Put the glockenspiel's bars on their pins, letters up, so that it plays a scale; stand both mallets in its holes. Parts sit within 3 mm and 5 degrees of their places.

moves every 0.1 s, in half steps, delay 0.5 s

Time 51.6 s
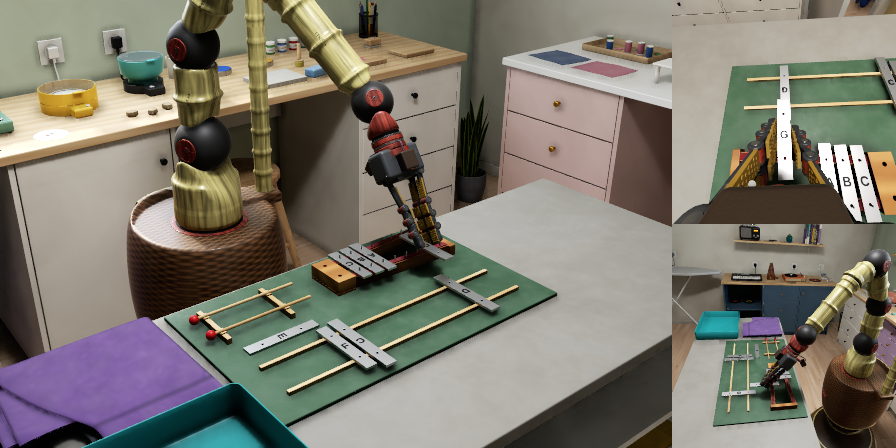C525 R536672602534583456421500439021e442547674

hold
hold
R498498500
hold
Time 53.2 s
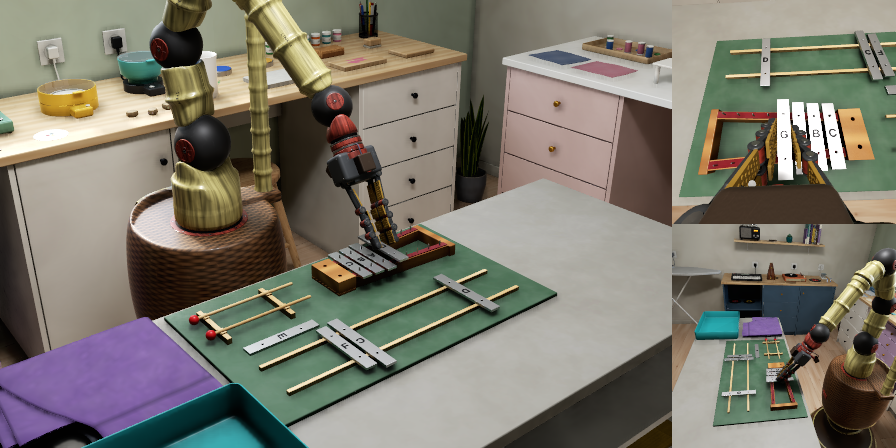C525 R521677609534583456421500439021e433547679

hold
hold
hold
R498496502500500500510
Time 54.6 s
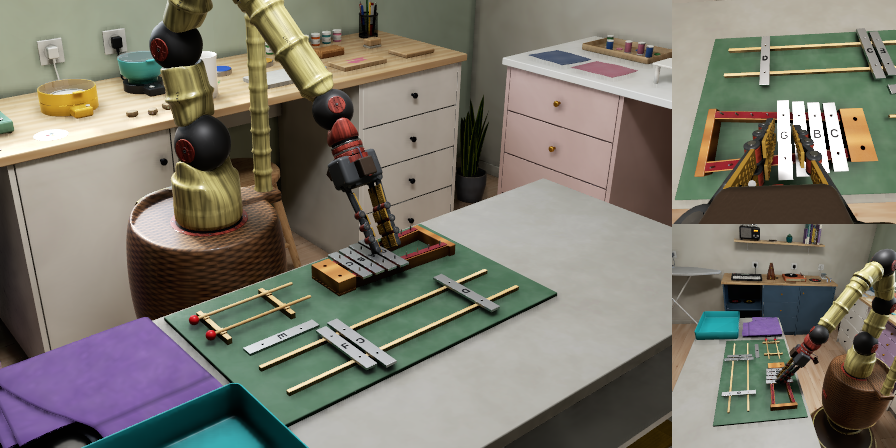C525 R521678608533583456421500439028e434548678

R495472488502500500503
R489462459504500502503
R481464428506500504500
R476476410509500509500
R474488406513500511500
R474494406517500513500
R473494400519500513500
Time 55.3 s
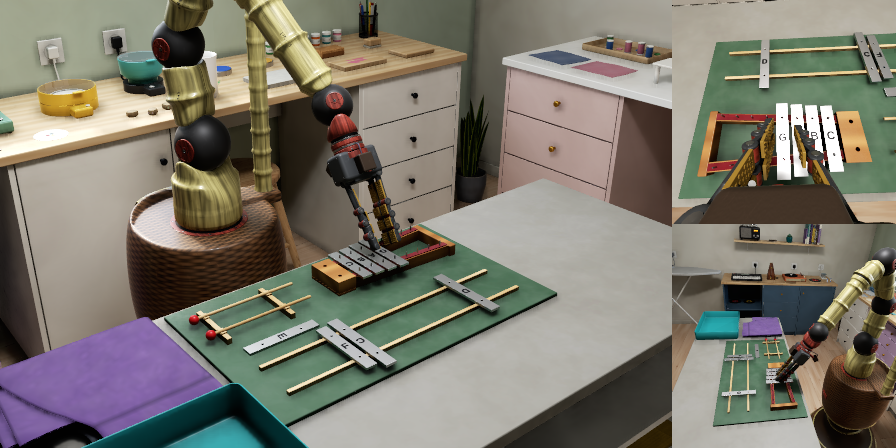C525 R521674605533584457421500439031e433545678

R473496398521500515500
R471498396521500517500
R473500396521500519500
R471498396521502519500
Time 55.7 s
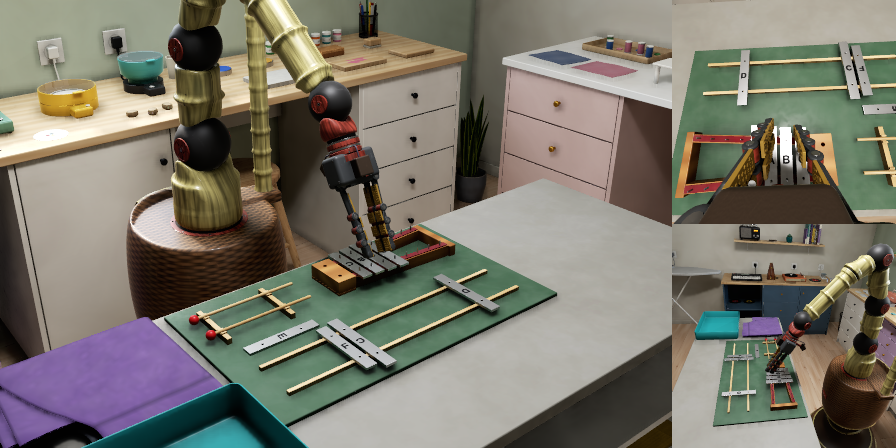C525 R516671587527590465421500439031e439544669

R471498398521502517500
R471498398521500517500
R473502400517500515500
R475506404515500513500
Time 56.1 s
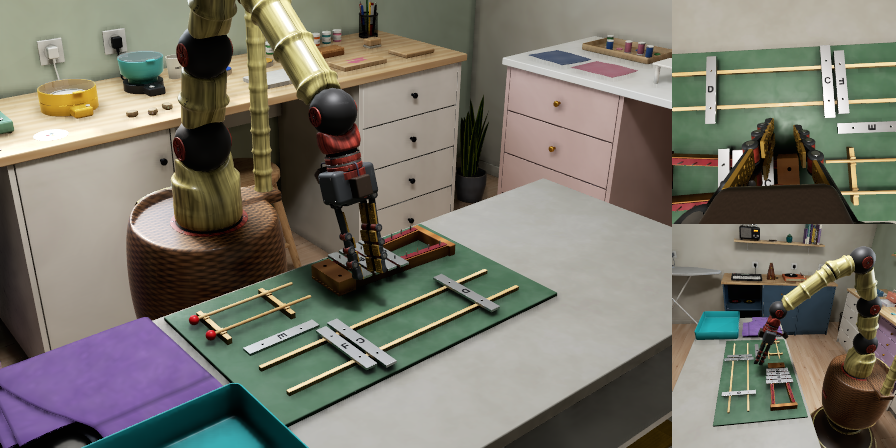C525 R512671566516597480421501439031e447549652

R480514420509502509500
R484520441506500504500
R490520469500500502500
R495512488
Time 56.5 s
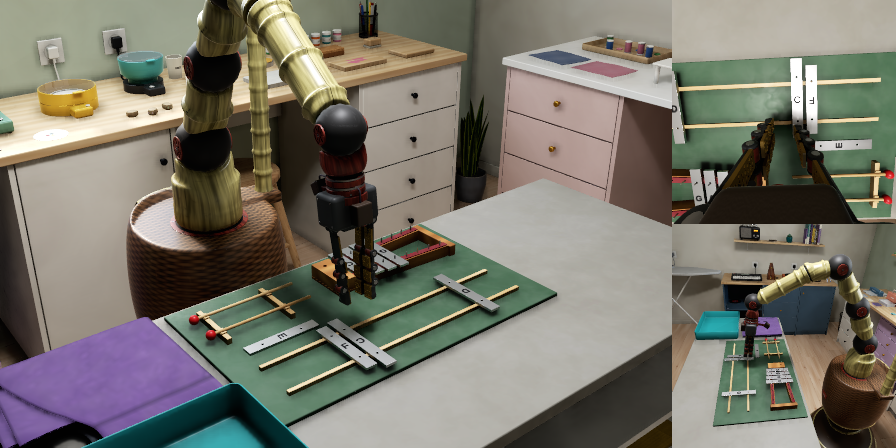C525 R506672545504600496421501439031e454560631

hold
hold
hold
hold
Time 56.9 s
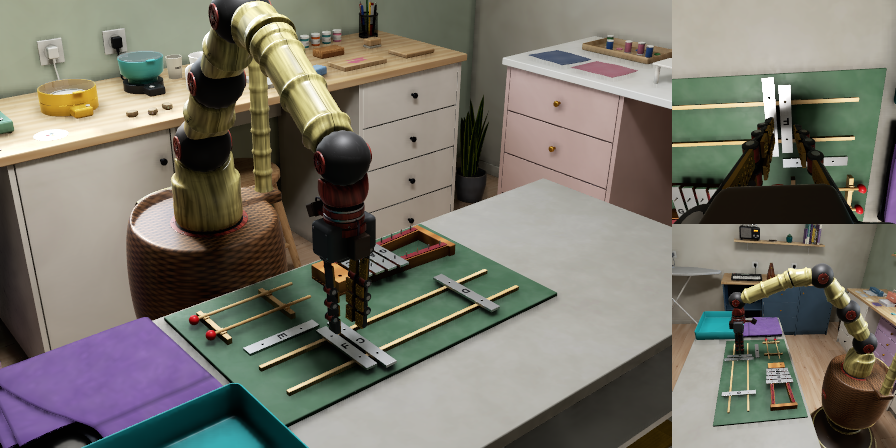C525 R503675533500600502420501439031e457568620

R500498502
hold
R502498504
hold
R500496502
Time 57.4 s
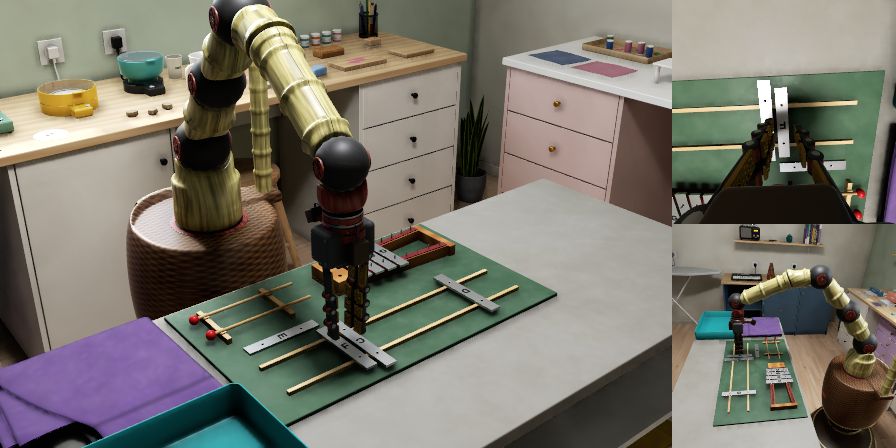C525 R503677532500600500420500439031e457569619

hold
hold
R500504506496500506500
R503510510491500513500
R507516517487500519500
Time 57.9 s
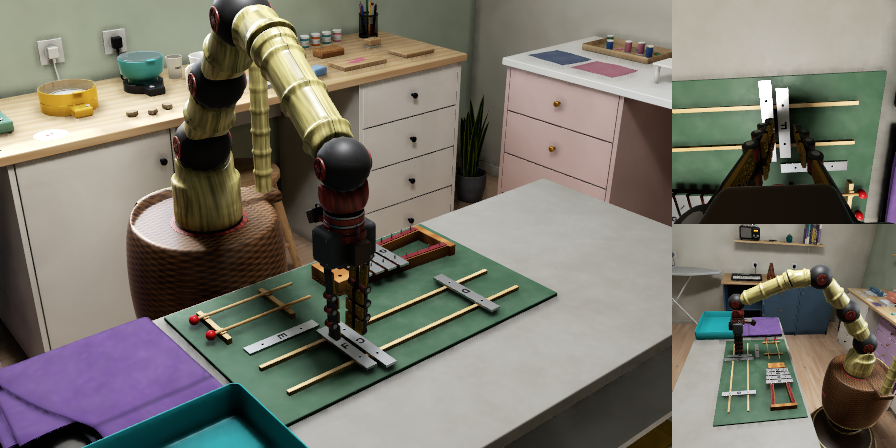C525 R504677532500600500420500439031e457569619

R507516515485500519500
R503516510489500513500
R500512506
R498506502498500502500
R498504502
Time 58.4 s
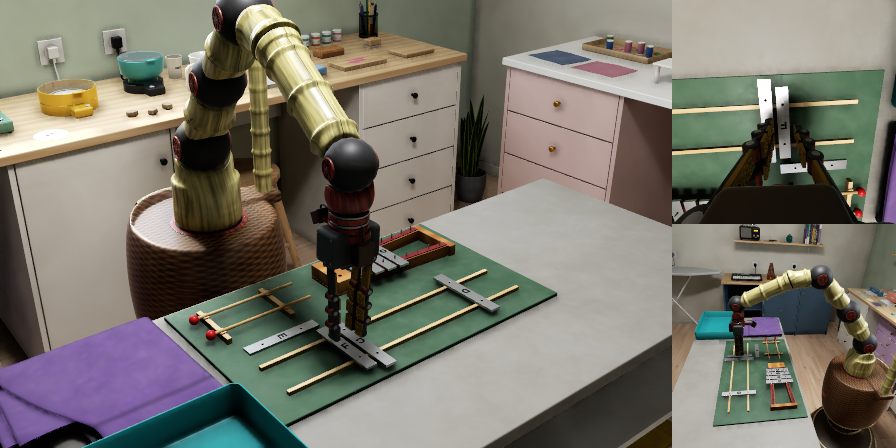C525 R504679533493600495421491440031e460569621

R500500502
R504500506
R509500511
R515500515
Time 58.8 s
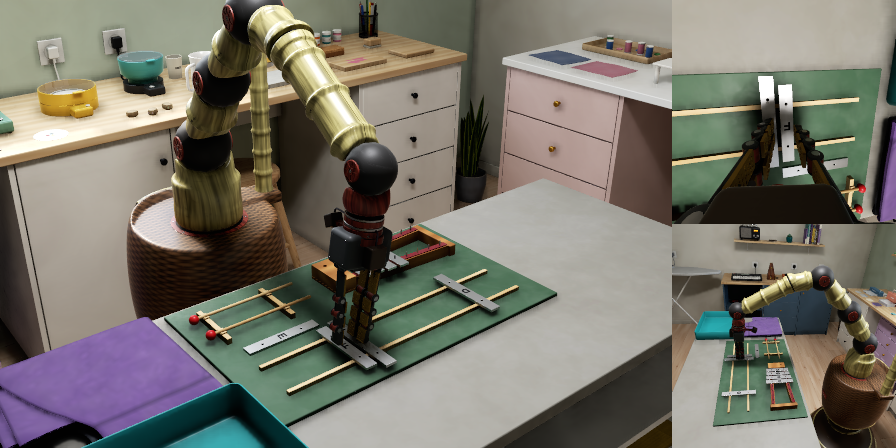C525 R505682535487599491421484440031e463569622

R515500515
R515498513
R509494509
R502488504
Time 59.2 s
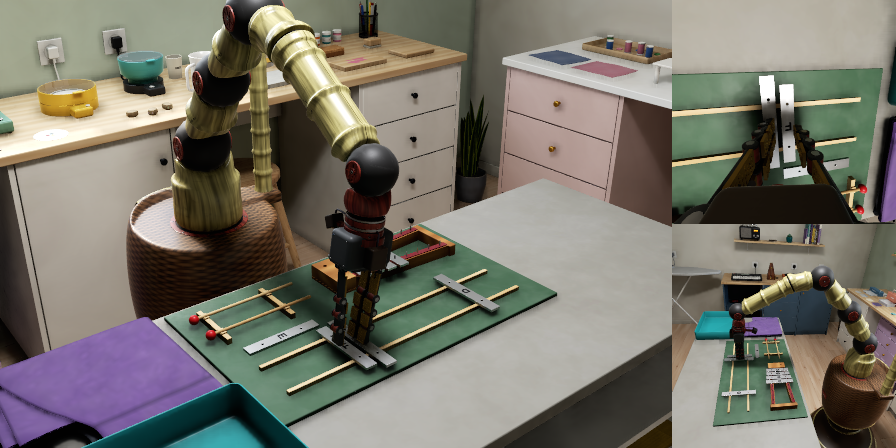C525 R505682535486599490422483440031e463569622

R488484493504500494500
R481484485509500487500
R475490478513500481500
R476494476513500481500
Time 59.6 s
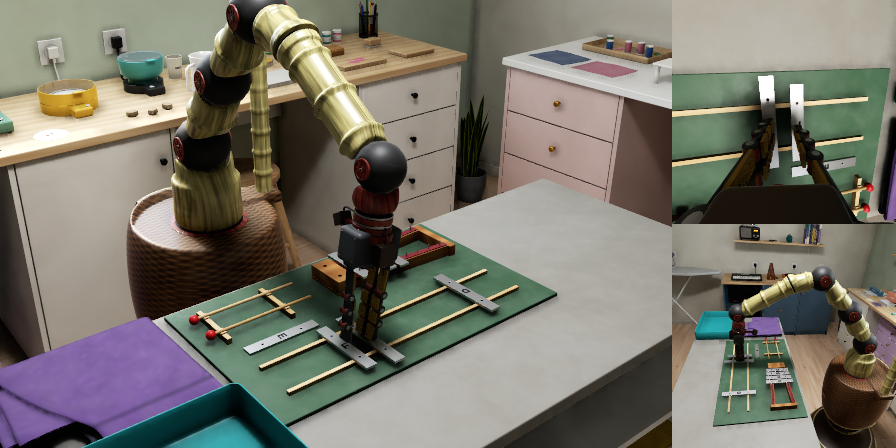C525 R509682538486599490422483440031e464569623

R479496483511500487500
R485498489507500492500
hold
hold
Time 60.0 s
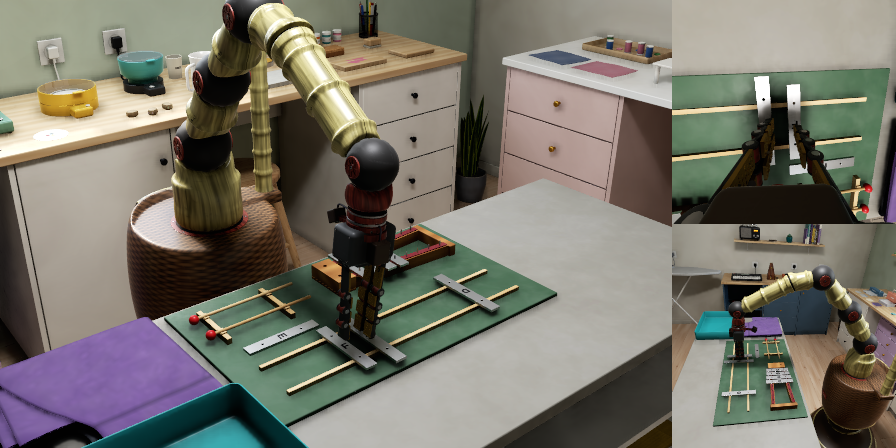C525 R506680535493600495421492440031e461569621

hold
R500504502500500500503
R500510502
R498516502
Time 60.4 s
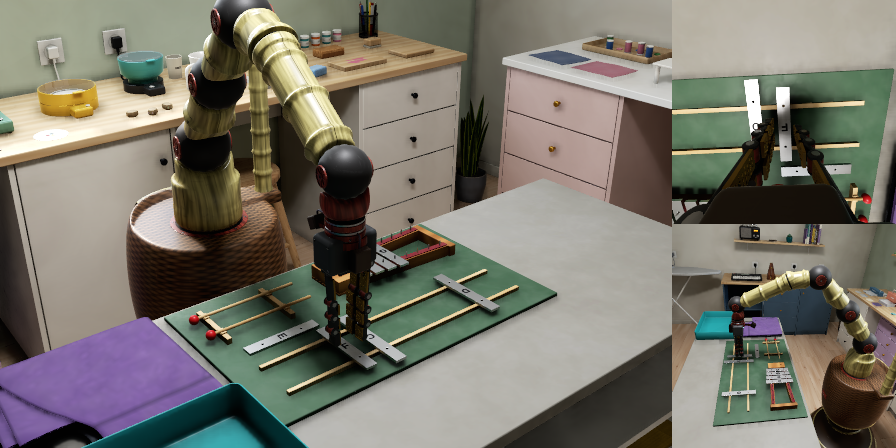C525 R503680532500600501420500440031e458570618

R498514502
R498510502
hold
R500498500
